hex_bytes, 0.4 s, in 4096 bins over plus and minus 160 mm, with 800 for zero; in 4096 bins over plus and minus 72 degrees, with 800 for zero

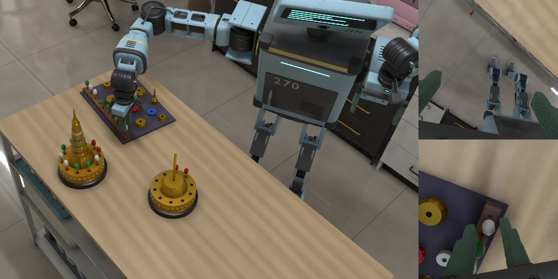R -191 1281 1276, 1 100 0, -31 0 -95, 29. L 560 928 1033, 0 100 0, -94 0 34, 110. Base. Camera 1356, 6 72 69, 100 -9 0

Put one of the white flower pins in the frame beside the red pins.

7FC7FF8687FC7FB80ABD9800800800800800800000800800800
